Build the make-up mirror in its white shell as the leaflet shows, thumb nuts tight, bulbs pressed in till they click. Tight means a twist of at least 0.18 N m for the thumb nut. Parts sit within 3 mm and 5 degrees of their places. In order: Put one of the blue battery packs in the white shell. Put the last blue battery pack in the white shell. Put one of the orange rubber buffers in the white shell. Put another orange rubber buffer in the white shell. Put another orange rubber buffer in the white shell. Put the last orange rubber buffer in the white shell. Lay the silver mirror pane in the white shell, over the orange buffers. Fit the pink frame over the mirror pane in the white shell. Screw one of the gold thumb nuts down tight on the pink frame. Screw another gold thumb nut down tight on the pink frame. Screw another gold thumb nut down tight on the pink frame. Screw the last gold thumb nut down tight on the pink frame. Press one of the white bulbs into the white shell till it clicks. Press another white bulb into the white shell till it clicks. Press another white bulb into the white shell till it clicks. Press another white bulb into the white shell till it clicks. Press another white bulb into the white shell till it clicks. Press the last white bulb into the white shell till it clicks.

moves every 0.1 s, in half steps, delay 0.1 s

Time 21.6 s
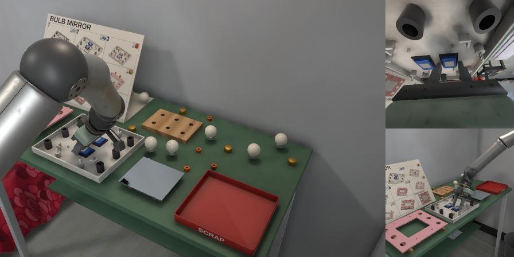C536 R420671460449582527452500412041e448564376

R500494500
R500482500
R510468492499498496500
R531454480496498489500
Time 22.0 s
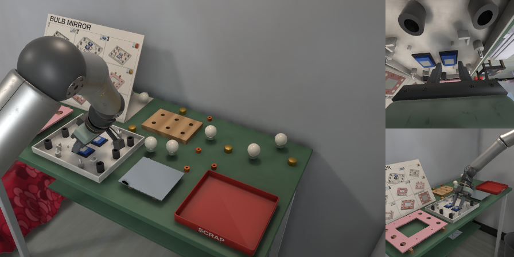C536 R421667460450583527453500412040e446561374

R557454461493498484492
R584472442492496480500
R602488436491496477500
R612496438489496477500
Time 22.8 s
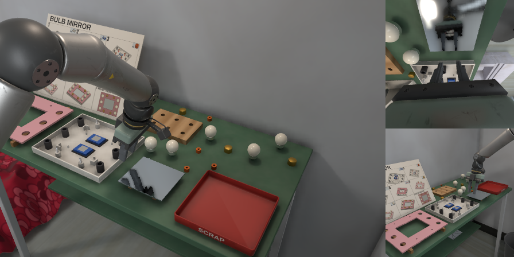C536 R465660440478597512459502409032e444554366

R626504505488496479500
R627504509489496477500
R614512510488494479500
R592522510490496481500
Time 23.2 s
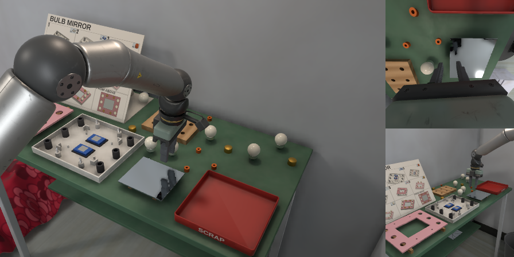C536 R492661442494600503462500407032e450563373

R562524507495498487500
R526512504
hold
R500500502500500498500
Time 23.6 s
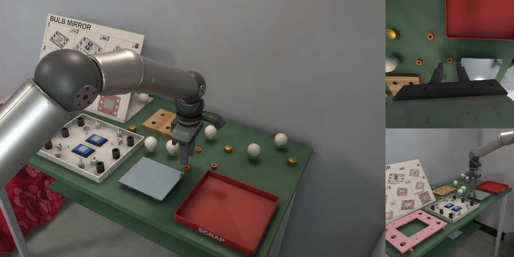C536 R501664443499600500463500407032e452568376

hold
hold
hold
hold
R500526500
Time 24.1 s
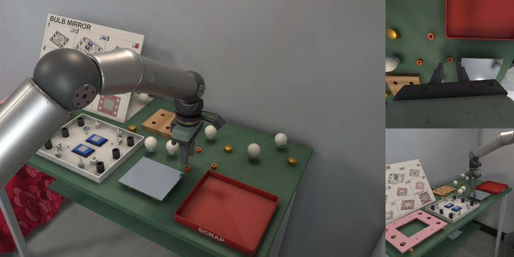C536 R500664443500600500463500407032e452568376

R500548500
R500548500
R500534502
R500520502
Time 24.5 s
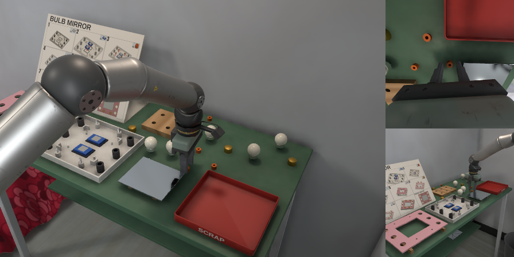C536 R501673443500600500463500407032e454572378

hold
hold
R500498500500500500475
hold
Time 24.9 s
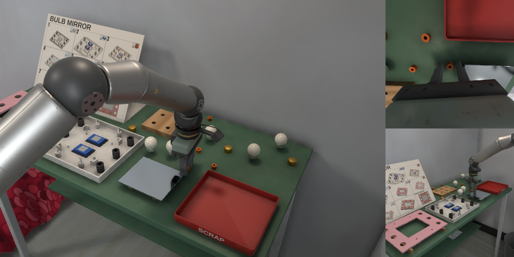C536 R500674443500600500463500407021e454572378

hold
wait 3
R500494500
R496482499500498500500
R478462499500496500500
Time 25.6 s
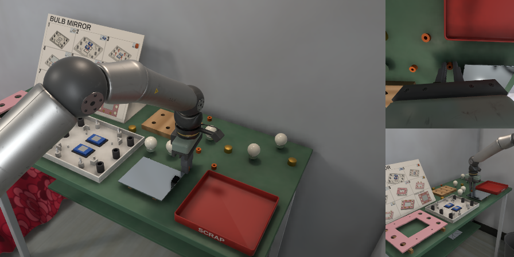C536 R500673443500600500463500407015e453571378

R453448500500492500500
R420454503500488500500
R391472503498486500500e442442496
R379484509498486500500e438450501
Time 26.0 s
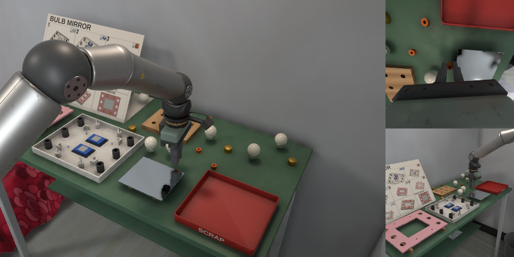C536 R487664443500600501470501405015e443559375

R382488517500486502500
R388492537500486502500
R394492557500488500500
R406492576500486500500
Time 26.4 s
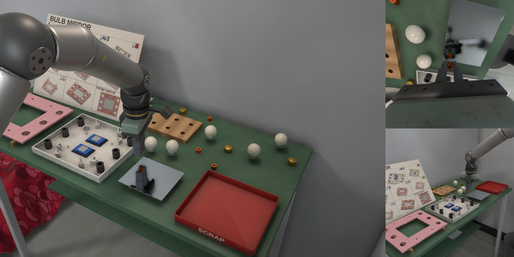C536 R461661449500600500481500402015e433554379

R418494585500486502500
R434508578500488502500
R450520561500490500500
R474516533
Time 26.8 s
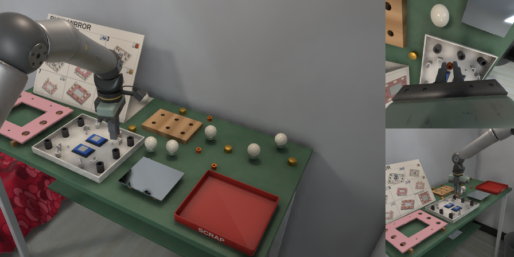C536 R444662466500600499490499400015e428560389

R492506510
hold
hold
hold
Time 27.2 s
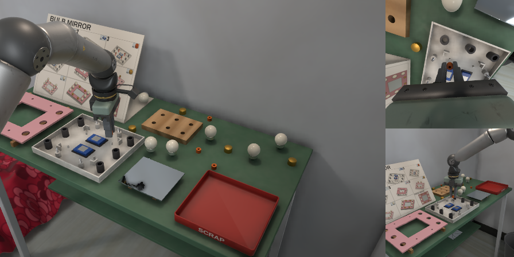C536 R441663469500600500491500400015e428561390

hold
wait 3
R500518500
R502536498
R502536498
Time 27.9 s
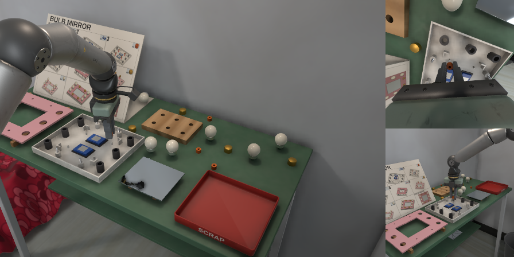C536 R442667468500600500492500400015e429563392

R500526500
R500522500
R500520500
hold
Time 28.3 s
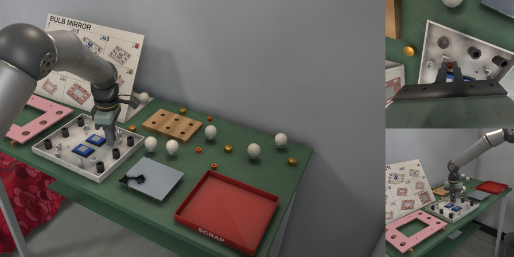C536 R442672468500600500491500400015e429565393

R500502500
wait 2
R500500500500500500515
R500500500500500500508
hold
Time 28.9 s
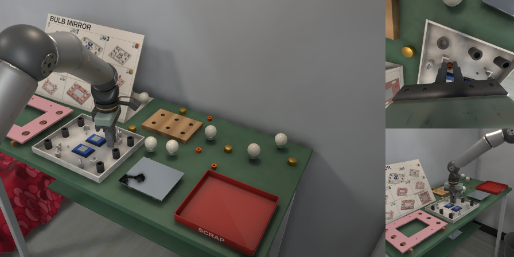C536 R442673468500600500491500400030e429565393

hold
R500492500
R500476500
R508450502500506500500
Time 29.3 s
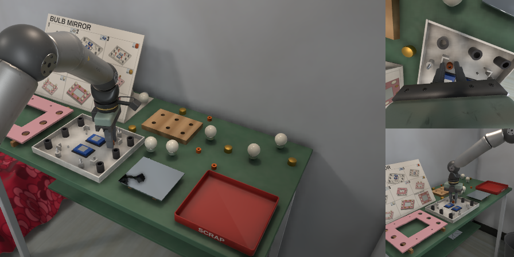C536 R442671468500600500491500400023e429564393

R522422505500520500500
R553424509500530500509
R595454516500532500500
R622484514500534500500
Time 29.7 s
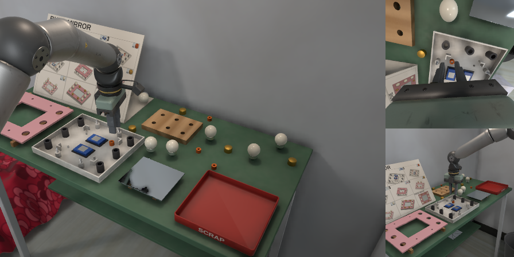C536 R450656470500600500475500403032e431563390

R630498504500536500500
R631502491500536500500
R631504481500534500500
R628504475500534500500
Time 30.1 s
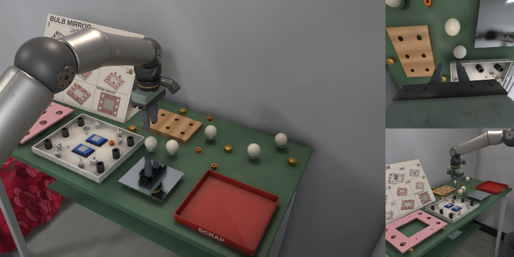C536 R479655470500600500450500413032e442574393

R628508475500536498500
R611524479500534498500
R581548485500528500500
R547548492500520500500
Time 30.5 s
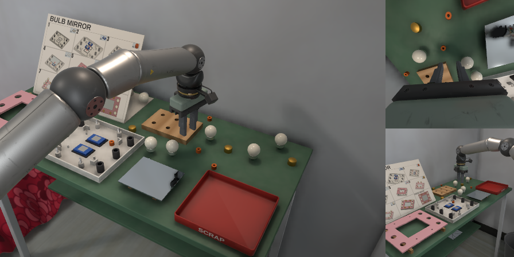C536 R505659465500600500429500429032e452591394

R517524496
hold
hold
hold
